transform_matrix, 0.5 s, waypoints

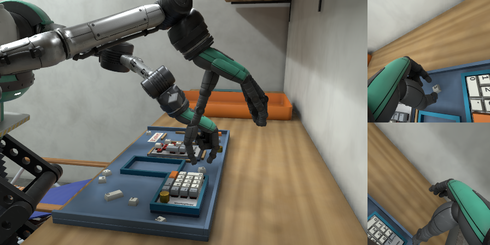R 606 -249 195, 0 0 -100, 100 0 0, 96, tips 15 -12 123, 21 106 124, 4 106 125, -13 107 122, -28 104 102. L 576 -85 47, -1 0 -100, -98 -19 1, 13, tips 15 -27 124, 15 -67 125, 6 -43 74, -10 -40 66, -22 -39 60. Base. Camera 498 -825 347, 4 96 -27, 100 -5 -1
right matrix: 0.000 1.000 0.000 0.606 1.000 0.000 0.000 -0.249 0.000 0.000 -1.000 0.195; gripper: 0.096; thumb: 0.015 -0.012 0.123; index: 0.021 0.106 0.124; middle: 0.004 0.106 0.125; ring: -0.013 0.107 0.122; little: -0.028 0.104 0.102
left matrix: 0.191 -0.982 -0.006 0.576 -0.982 -0.191 0.000 -0.085 -0.001 0.005 -1.000 0.047; gripper: 0.013; thumb: 0.015 -0.027 0.124; index: 0.015 -0.067 0.125; middle: 0.006 -0.043 0.074; ring: -0.010 -0.040 0.066; little: -0.022 -0.039 0.060
base: 0.000 0.000 0.000

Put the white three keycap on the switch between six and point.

left matrix: 0.190 -0.982 -0.005 0.576 -0.982 -0.190 -0.001 -0.085 0.000 0.005 -1.000 0.031; gripper: 0.011; thumb: 0.015 -0.029 0.124; index: 0.015 -0.065 0.125; little: -0.021 -0.039 0.060
